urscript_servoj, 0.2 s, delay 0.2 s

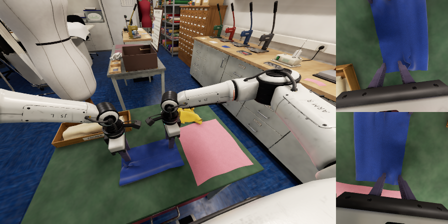R joints 89 31 -106 99 -94 74 -21, 449 -126 793, 0 0 -100, 100 -1 0, 44. L joints 107 15 -131 96 -73 54 158, 447 84 794, -1 -1 -100, -100 1 1, 44. Torso joints 323. Base. Head -17 43. Camera 149 -25 1297, 70 -22 -68, -30 -95 0
servoj([1.5477, 0.5475, -1.8447, 1.7323, -1.6420, 1.2946, -0.3627]) # right
rq_move(167) # right
servoj([1.8713, 0.2663, -2.2801, 1.6754, -1.2790, 0.9362, 2.7647]) # left
rq_move(168) # left
set_torso([0.323])
set_base([0.000, 0.000, 0.0000])
set_head([-0.3012, 0.7518])

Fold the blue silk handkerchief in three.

servoj([1.5418, 0.5454, -1.8469, 1.7264, -1.6455, 1.2900, -0.3650]) # right
rq_move(166) # right
servoj([1.8645, 0.2631, -2.2837, 1.6719, -1.2858, 0.9298, 2.7689]) # left
rq_move(162) # left
set_base([0.000, 0.000, 0.0002])
